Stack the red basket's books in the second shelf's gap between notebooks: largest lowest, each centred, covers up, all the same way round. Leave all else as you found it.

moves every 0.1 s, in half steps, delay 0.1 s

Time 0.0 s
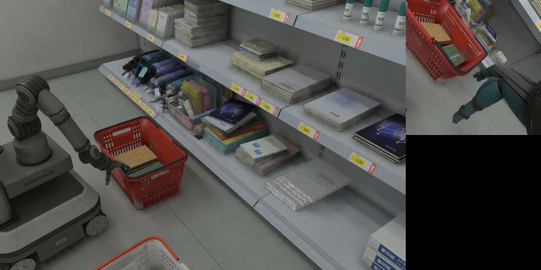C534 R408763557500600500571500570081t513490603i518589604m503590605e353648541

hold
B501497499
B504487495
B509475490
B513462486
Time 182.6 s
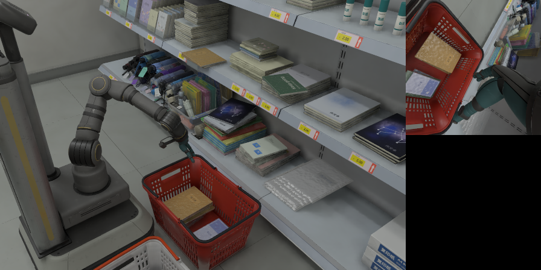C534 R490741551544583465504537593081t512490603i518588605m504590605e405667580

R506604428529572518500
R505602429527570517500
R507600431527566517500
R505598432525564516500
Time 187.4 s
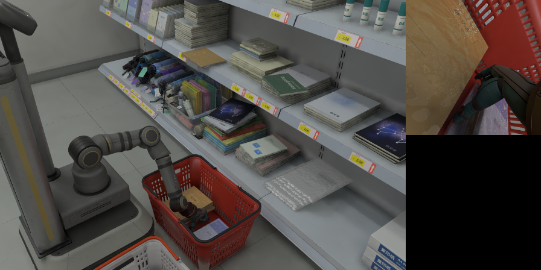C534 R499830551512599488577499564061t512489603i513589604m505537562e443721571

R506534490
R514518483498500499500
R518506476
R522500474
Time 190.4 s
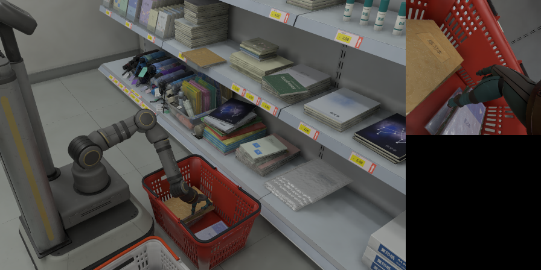C534 R500805550510599491577498564046t559534596i523612591m503574606e441700573

Ri508514485m501572487
Rt497525485i505508490m502539477
Rt494510495m501515485
Rt496506497
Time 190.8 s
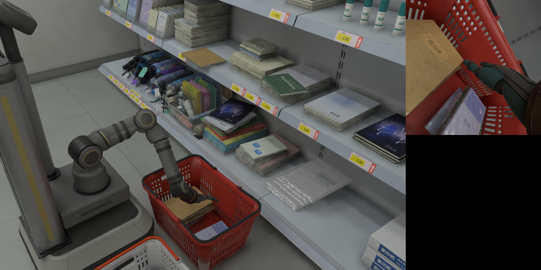C534 R500805550510599491577498564042t559570575i529620581m505630583e441700573

Rt498504497
R498496503497494501500i500499501m500493508
R494492510493480503500i499494506m500487513
R489486517488466504500i499493506m500487513
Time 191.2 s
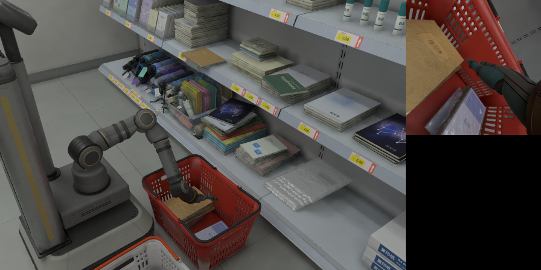C534 R499804550510599490575499566035t558574573i528617585m505625589e440700573

R487484520484456506500i499495504m500483513
R487482520481454507500i499496503m500479512e488496516
R486482522483452508500i499496502m500490506e486498517
R486482522483452508500i499495502m500491504
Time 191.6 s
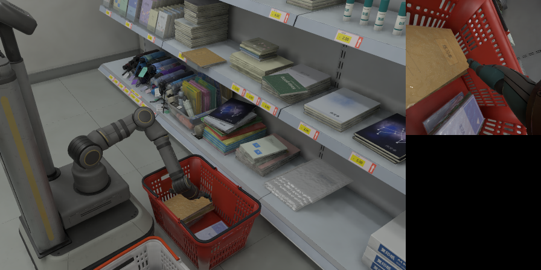C534 R497802553510598483557508582019t558574572i527607594m505604604e438699576

R486482522483452508500i499495502
R484482521483452508500i499490504
R484482521482452505500i500500499m500498501
R485482524482452505500t499501500i500496502m500494502
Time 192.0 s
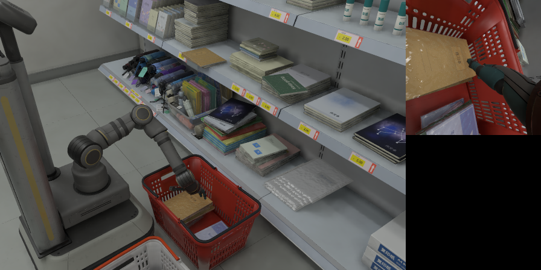C534 R495799556511597477533518593013t558574572i525600597m505600606e436698578

R486484522482452505500t497502499i499491504m500490503
R486484522483452508500t496502499i498488505m500487503
R484484521483452508500t501499500i499496501m500505498e480504520
R484482521483452508500
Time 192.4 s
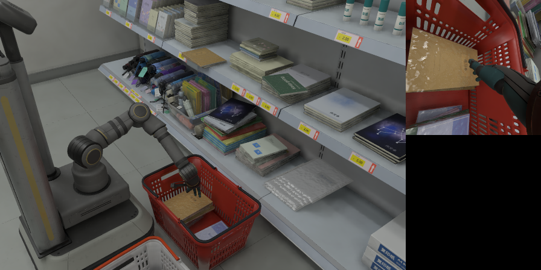C534 R492796560516594470504529595005t556575572i524592601m505594608e433698581

R484482521483452508500
R484482521481452507500t501499501m500503499
R483484522481452507500
R483484522481452507500
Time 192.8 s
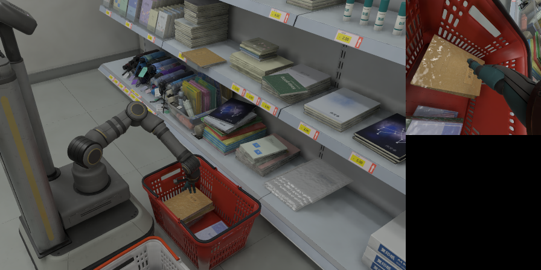C534 R490794563520592466481537591010t558573573i524593600m505599606e430698584

R481486526484452506500
R478490531484452506500
R471498538486454507500
R461512549487460509500
